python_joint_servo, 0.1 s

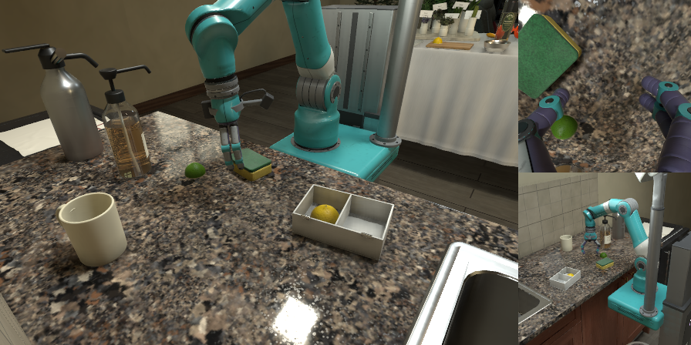R joints -1 19 96 -17 81 -65, 426 28 88, -5 10 -99, 76 65 3, 66, tips 0 -40 122, 10 40 123, -10 40 123. Torso joints 521. Camera 829 437 389, -65 -56 -52, -64 77 -4
arm.servo_j([-0.015, 0.326, 1.681, -0.293, 1.405, -1.139])
arm.gripper.move(0.066)
arm.move_thumb(0.000, -0.040, 0.122)
arm.move_index(0.010, 0.040, 0.123)
arm.move_middle(-0.010, 0.040, 0.123)
torso.move(0.521)

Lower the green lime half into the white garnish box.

arm.servo_j([0.093, 0.328, 1.676, -0.342, 1.390, -1.217])
arm.move_thumb(0.000, -0.041, 0.122)
